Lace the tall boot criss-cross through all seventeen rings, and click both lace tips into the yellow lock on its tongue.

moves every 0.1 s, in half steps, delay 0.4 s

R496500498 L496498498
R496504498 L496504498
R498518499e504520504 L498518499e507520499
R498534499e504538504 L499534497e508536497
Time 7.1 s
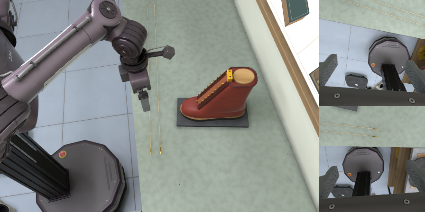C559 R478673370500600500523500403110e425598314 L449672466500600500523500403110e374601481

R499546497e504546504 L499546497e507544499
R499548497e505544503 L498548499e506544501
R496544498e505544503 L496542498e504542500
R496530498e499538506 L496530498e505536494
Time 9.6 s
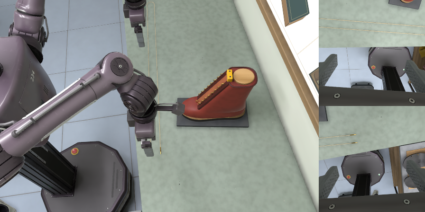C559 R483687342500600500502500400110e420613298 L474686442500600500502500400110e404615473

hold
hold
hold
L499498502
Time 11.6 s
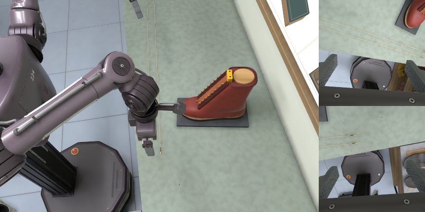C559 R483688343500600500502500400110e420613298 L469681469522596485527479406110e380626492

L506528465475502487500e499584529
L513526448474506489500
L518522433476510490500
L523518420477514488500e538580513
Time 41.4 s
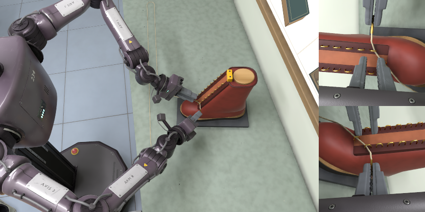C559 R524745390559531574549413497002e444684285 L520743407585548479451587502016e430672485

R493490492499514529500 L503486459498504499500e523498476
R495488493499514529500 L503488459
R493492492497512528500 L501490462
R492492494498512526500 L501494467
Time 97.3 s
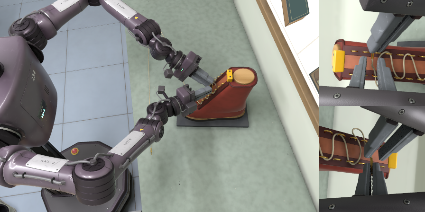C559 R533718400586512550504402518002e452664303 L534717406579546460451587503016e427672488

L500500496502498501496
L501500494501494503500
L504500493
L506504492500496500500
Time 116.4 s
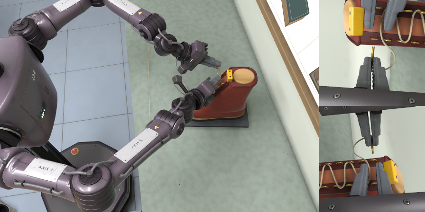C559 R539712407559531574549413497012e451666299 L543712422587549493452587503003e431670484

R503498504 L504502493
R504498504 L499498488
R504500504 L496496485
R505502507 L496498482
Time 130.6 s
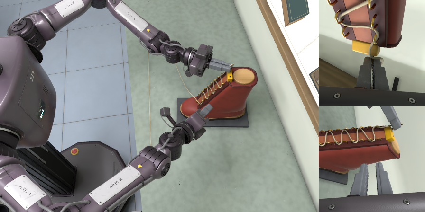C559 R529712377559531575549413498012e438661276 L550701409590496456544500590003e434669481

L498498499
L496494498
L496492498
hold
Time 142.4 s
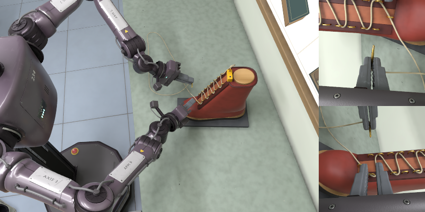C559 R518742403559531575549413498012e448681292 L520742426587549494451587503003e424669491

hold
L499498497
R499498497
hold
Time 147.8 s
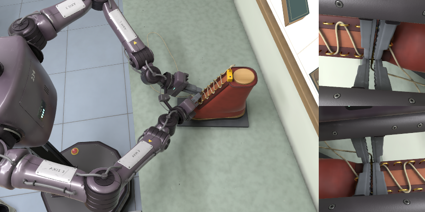C559 R525747412559531575549413498002e451686303 L527747416587549493451587502007e432673482

R490492484481532502500 Le507496495
R488492489481530502500
R490492488487524500500 L498498499
R493492487491518500500
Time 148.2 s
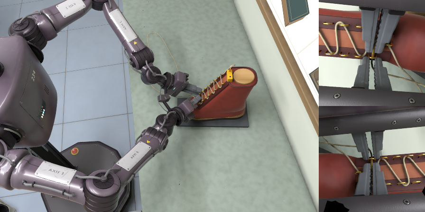C559 R525747409562533571549413497002e450685301 L527747417587549493451587502007e432673482

R493494487496510500500
R494494486
R491494482500500500500 L494496499
R492492480499500497500 L489494499500500500509
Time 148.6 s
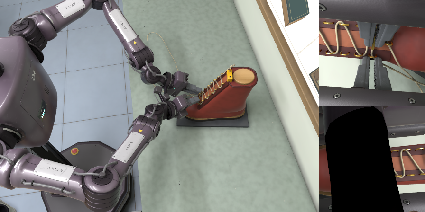C559 R523745406576541550549413498002e451682303 L527747417587549493452587502007e433672482

R494492486494496486500 L485490499496508500500
R495494493488494474500 L482488500491516500500
R495494497488494467500 L479488501490518502500
R495492497488494467500 L479486496488520501500
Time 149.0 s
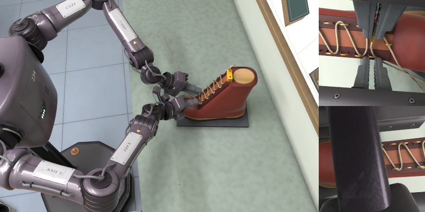C559 R522744403578542547548413497002e451681301 L526747417587549493451587502007e432672482

R494492495488494467500e504510520 L482486487489520499500e474512525
R495494493489494468500e501522516 L488486480489520499500
R495496493490496470500e499526515 L494488472491518500500
R496494494491496473500e498524513 L497488465493516501500
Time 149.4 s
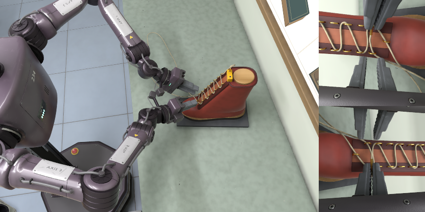C559 R521743402582532547533406505002e451679302 L523745417586549483451587502016e428671487

R497496496495496484500 L499492462493512501500
L500496464496506500500
L498496477
hold
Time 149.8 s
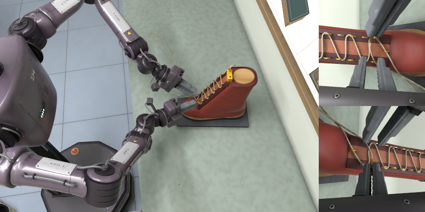C559 R520742401586515549507402516002e452682305 L520742412581546465451587503016e423672491

hold
hold
L505502494500500500496
L512506490
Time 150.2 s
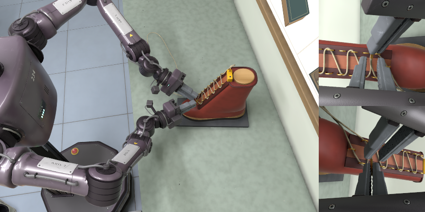C559 R520742401586511550503402518002e452683306 L521741406580545460451587502016e426673489

L512506490
L507502495
L502500496
hold
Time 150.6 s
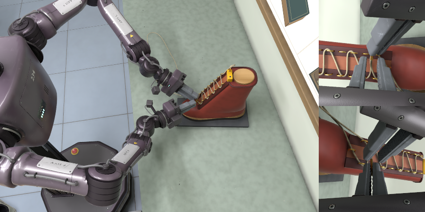C559 R520742401586511550503402518002e452683306 L522742405580545460451587502016e426673489

hold
L498498499500500500488
hold
hold
hold
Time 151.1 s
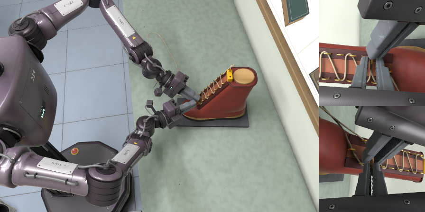C559 R520742401586511550503402518002e452683306 L523743404580546460451587502012e428674487

hold
hold
R497498496500502500510
L498498499
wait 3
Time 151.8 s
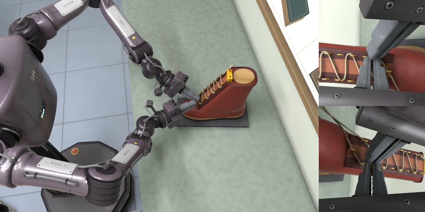C559 R520742401586512550503402518002e452683306 L523743404580545460451587502003e428674487

hold
R493496487502498501500e496508485 L496498498502496501500
R488492467503496504500e488508453 L496496503504488502500
R488494458506494510500e480508436 L495494506504480500500
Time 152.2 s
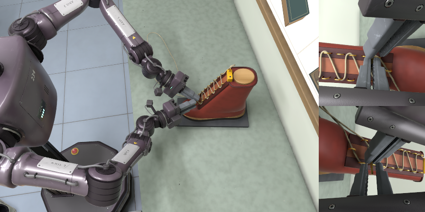C559 R520742401586512549503402518012e452683306 L523743405580546460451587502003e428674487

R493496465511490519500e480508438 L491492509506474501500
R499500475512488524500e479502444 L491494513507470504500
R505500482514488525500 L493494514507466504500
R506500487514488525500 L495496513509464504500
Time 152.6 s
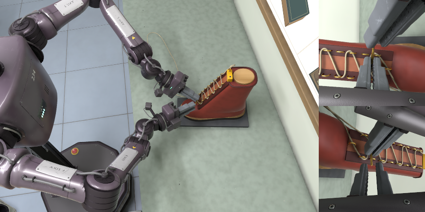C559 R519741396585513551505402517012e450684301 L523742406582547466450587500003e428673487

R506498487514488525500 L498496513509466504500
R506500487514486525500 L501498512510466503500
R506502487514486525500 L501500512508464502500e534540450
R505500489513488522500 L502498510507468504500
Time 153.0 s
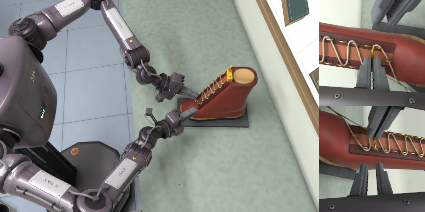C559 R519741391577522560522403508012e446684289 L522741409586550489449586493003e431674484

R504500491511490519500 L501498507505474503500
R501500494506492514500 L499502506504482502500
R502498496504496509500
R500498500503498504500
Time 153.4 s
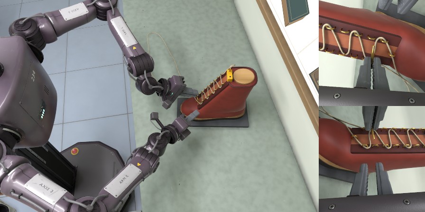C559 R521742388566529570540408500012e444682284 L522741411585551514450586485003e437680476

R497498501
hold
hold
hold
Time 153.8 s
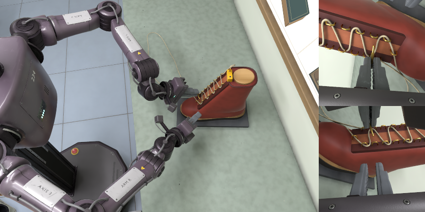C559 R522742387559531574549413497012e443681282 L523741412582552524451585482003e439688470

hold
hold
R496498503
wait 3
R499498502500500500497 L504500500
R498498504 L514504498
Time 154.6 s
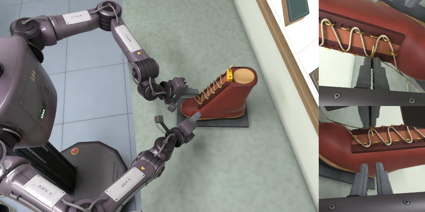C559 R522742387559531574549413497012e443681282 L523741412582552524451585482003e439688470

R498498508 L514504494
R501496512 L510500489
R502496514 L505500487498504499500
R501496516 L504498488496510498500
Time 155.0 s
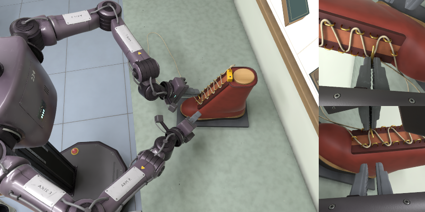C559 R522742388559531574549413497012e443681282 L524742412582552524451585482003e440687470

R500494522 L505498489496518496500
R503494526e512498524 L505498489498524495500
R504496527 L504496488502528496500
R507496526 L504496488505530498500
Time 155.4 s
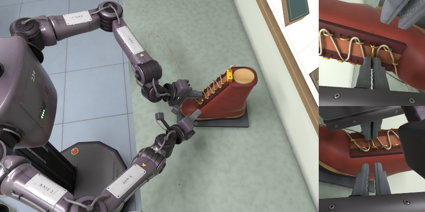C559 R523742390559531574549413497009e444682284 L527743410583552521451585482003e441686468

R506498523 L503496490506530496500
R507498517 L500496491506528496500e495466511
R506500514 L498496495503518499500
R506502510
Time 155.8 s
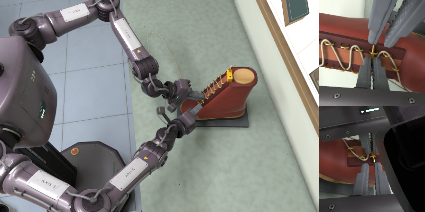C559 R524741396559531574549413498009e446681288 L528742407587550506451587491003e440678472

R504504506 L498500499
R503502504
hold
hold
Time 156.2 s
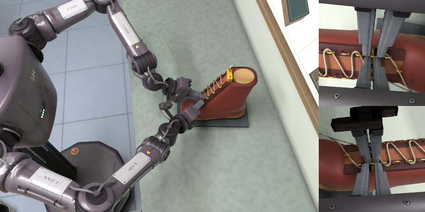C559 R526741400559531574549413498009e448682292 L529742406587549493451587502003e438671475

R498498499500500500491
hold
hold
hold
hold
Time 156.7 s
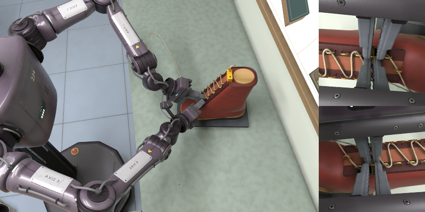C559 R527742401559531574549413498009e448683294 L529742406587549493451587502003e438671475

hold
L498498499501500498510
L498498499501500498506
hold
hold
